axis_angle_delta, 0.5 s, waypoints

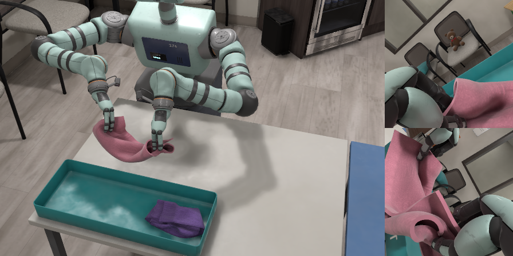R 622 -23 174, 37 8 -93, 67 67 32, 4, tips 17 33 103, 19 50 106, 3 49 105. L 656 156 171, 23 -2 -97, -92 -32 -21, 2, tips 12 -27 105, 17 -42 105, 2 -40 106. Base. Camera 1551 566 1072, -73 -24 -64, -31 95 0

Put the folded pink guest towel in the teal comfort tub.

right position: -0.3 0.0 -4.2; rotation: 0.64 -0.76 0.05 0.3; gripper: 0.0; thumb: -0.2 1.7 -0.7; index: -0.3 -1.4 -0.6; middle: 0.1 -0.8 -0.4
left position: -0.3 0.0 -4.2; rotation: 0.71 -0.70 0.00 0.5; gripper: 0.0; thumb: 0.3 -2.6 -1.0; index: -0.1 1.7 -0.8; middle: 0.3 0.8 -0.5
base: 0.0 0.0 0.0
